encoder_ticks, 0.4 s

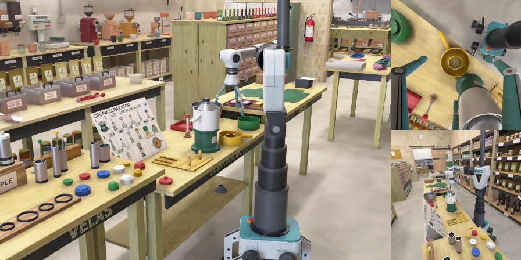R joints 90 106 -94 142 -95 86 144, 220 -349 188, -1 0 -100, 30 95 0, 165, tips 0 -89 199, 77 45 200, -77 45 200. Torso joints 343. Base. Camera 128 1944 773, 12 -95 -29, -99 -13 0
3073,3258,974,3669,967,3024,3687,165,0,-89,199,77,45,200,-77,45,200,343,0,0,2048

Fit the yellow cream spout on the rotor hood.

2969,3197,844,3621,798,2854,3733,165,0,-88,199,77,44,200,-77,44,199,342,0,0,2048
